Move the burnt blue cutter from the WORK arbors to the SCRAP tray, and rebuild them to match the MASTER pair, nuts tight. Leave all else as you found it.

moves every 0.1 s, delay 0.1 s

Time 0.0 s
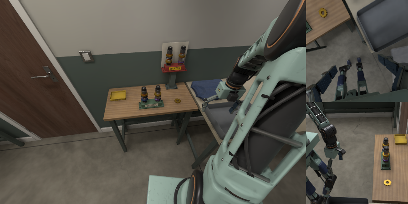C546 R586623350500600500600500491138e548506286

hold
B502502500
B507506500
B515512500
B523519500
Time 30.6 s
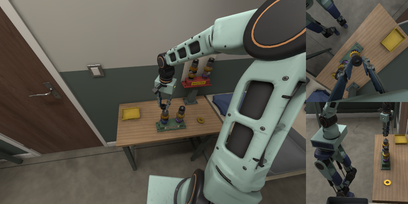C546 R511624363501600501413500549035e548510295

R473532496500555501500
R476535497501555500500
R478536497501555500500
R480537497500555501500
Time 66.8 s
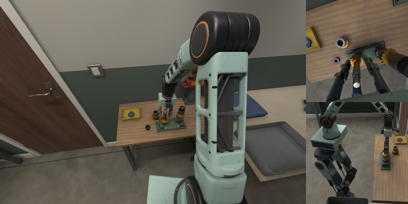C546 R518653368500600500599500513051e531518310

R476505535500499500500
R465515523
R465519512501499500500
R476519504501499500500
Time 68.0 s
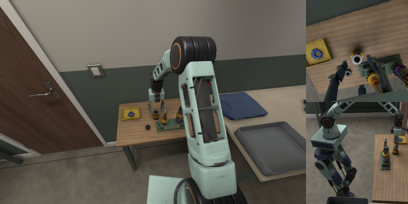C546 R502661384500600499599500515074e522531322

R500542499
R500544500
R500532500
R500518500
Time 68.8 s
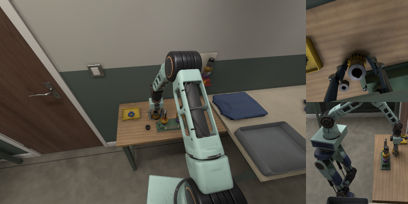C546 R502681383500600499599500515074e520543330

R500500500500500500460
R500500500500500500460
R500500500500500500460
R500501500500500500490
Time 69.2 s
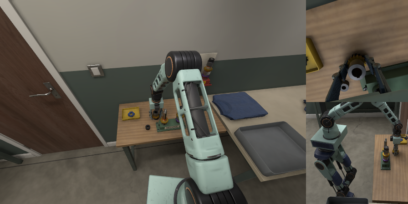C546 R502681383500600499599500515057e520543330

R500501500500500500490
R500498500500500500490
R500490500
R500477500
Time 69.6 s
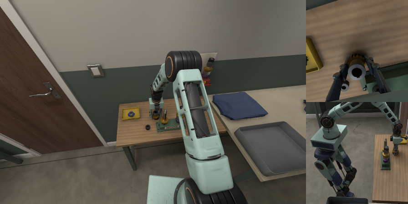C546 R502681383500600499599500515056e520543329

R500461500
R500449499
R501445498
R502445496
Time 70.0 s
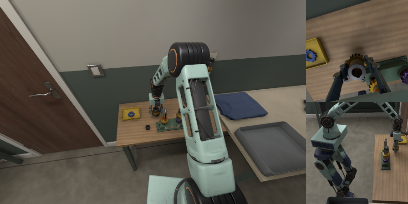C546 R502667383500600500599500515056e522534324

R504448494
R506448492
R509449488
R512451484
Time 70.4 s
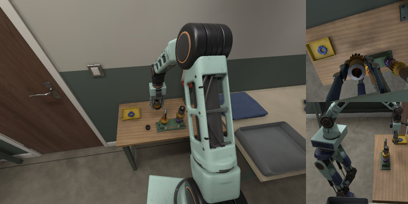C546 R504644381500600500599500515056e525521312

R515455478
R519465473
R522480469
R521495471
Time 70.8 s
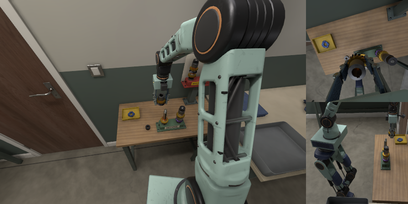C546 R510626372500600500599500515056e529510298

R514507481
R507511491
R502507498
R500501500
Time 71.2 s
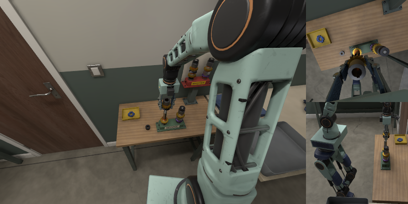C546 R517628363500600499599501515056e531507292

hold
hold
R500506500
R500513499
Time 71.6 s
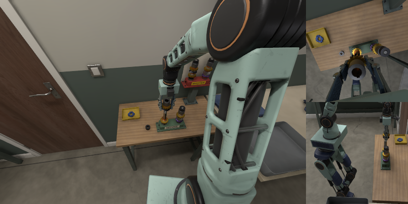C546 R517628363500600500599500515056e531508293

R500518499
R500517500
R500516500
R500514501
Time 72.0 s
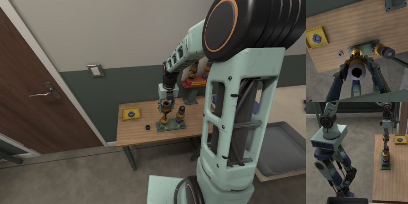C546 R517636363500600499599500515056e531509296

R500518500
R500524500
R500528500
R500526501
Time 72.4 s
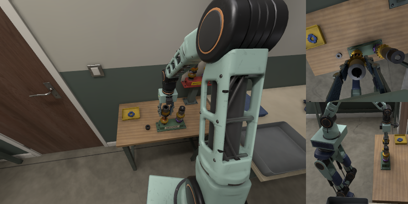C546 R517646363500600499599500515056e530514304

R500518501
R500508500
R500502500
hold
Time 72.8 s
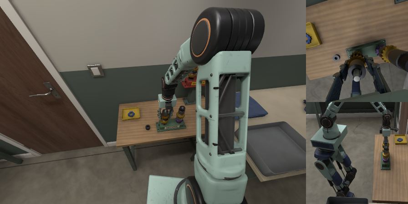C546 R517653363500600500599500515056e530516307

hold
R500499500
hold
hold
hold
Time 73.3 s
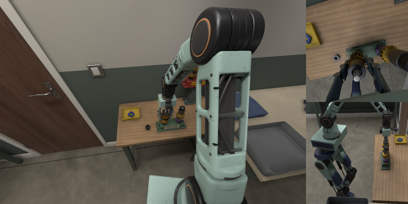C546 R517653363500600499599500515056e530516307

R500498500
hold
hold
hold
R500500500500500500517
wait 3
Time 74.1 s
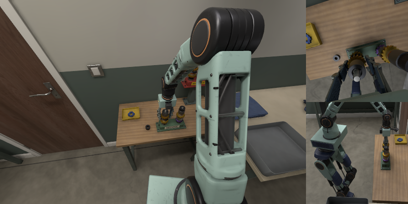C546 R517653363500600500599500515067e530516307

R500498499
R500491500
R500481500
R500464500
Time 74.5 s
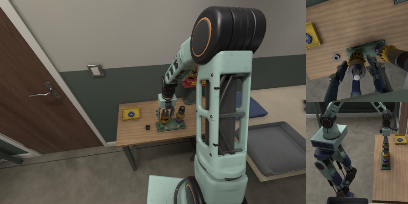C546 R517652363500600499599500515073e530515306

R498451499
R491447499
R482452498
R468470496
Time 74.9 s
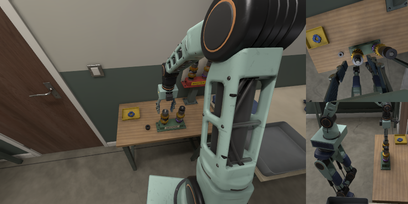C546 R515633363500600500599500515073e530508295

R458490495
R457516496
R463536496
R471548497
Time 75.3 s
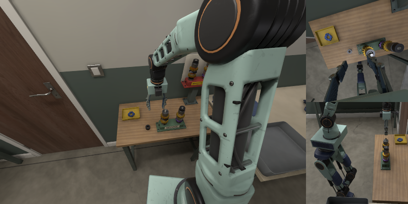C546 R500627361500600500599500515073e526508293

R479551497500500501479
R485554498
R490555499
R493554500
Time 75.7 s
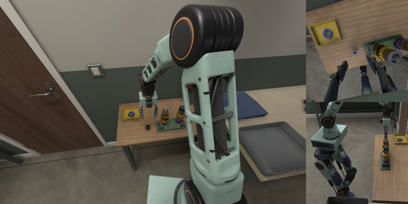C546 R490649360500600499599500515067e518516305

R496550500
R498539500
R499526500
R500511500
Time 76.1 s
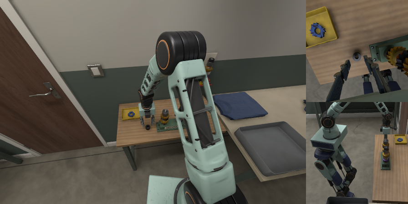C546 R488671359500600499599500515052e512529317

hold
hold
R500500500
hold
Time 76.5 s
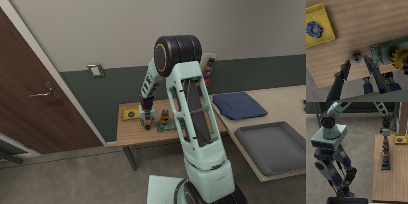C546 R488673359499600499599501515052e512529318

R500505500
R500513501
R500516501
R500514500500500500460
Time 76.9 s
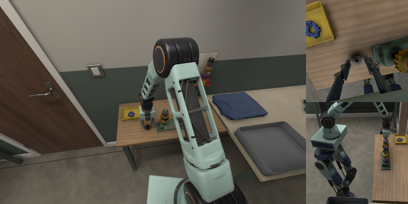C546 R488677360499600499599501515052e511531319

R500508500500500500460
R500503500501500500460
R500500500500500500460
R500500500500500500465
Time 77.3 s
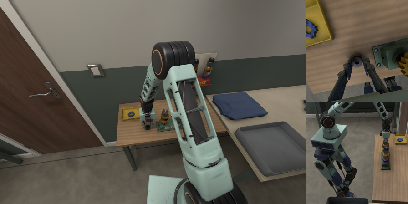C546 R488680359500600499599501515035e510534321

hold
R500500500
R500494500
R500486500
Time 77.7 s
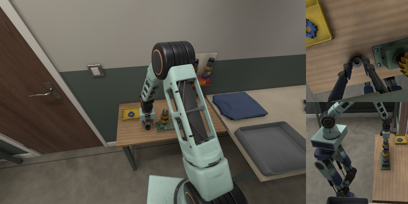C546 R488679359499600500599501515035e510533320

R500473500
R500460499
R500456499500493500500
R502461500499483499500
